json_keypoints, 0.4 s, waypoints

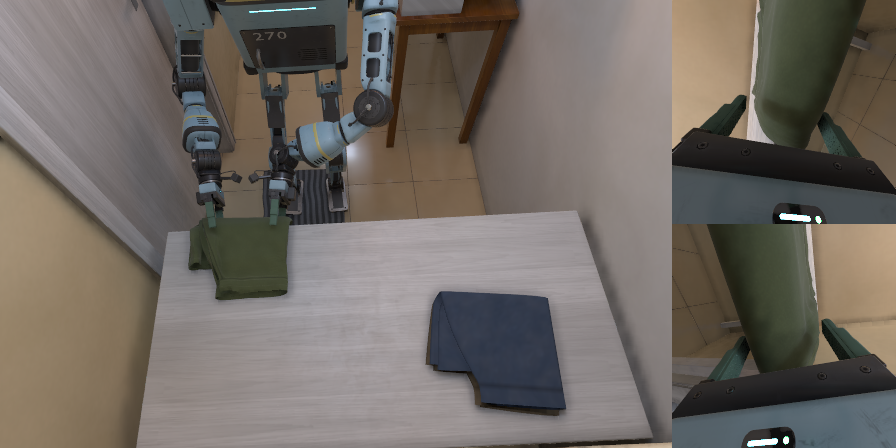R 552 -248 -5, 95 14 -29, 28 3 96, 100. L 556 -70 -4, 95 -13 -29, -28 4 -96, 100. Base. Camera 1169 113 1153, -46 -1 -89, 5 100 -3
{"right": {"points": [437.9, -264.1, 29.0, 534.6, -249.5, -62.7, 568.7, -245.5, 52.3]}, "left": {"points": [441.8, -53.8, 30.1, 538.8, -67.2, -61.6, 572.7, -72.1, 53.1]}, "base": [0.0, 0.0, 0.000]}

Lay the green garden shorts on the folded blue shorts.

{"right": {"points": [442.0, -264.4, 28.1, 539.0, -250.0, -63.5, 572.8, -245.9, 51.6]}, "left": {"points": [445.8, -53.3, 29.7, 542.8, -67.0, -61.8, 576.5, -72.0, 52.9]}, "base": [-0.1, 0.0, 0.000]}
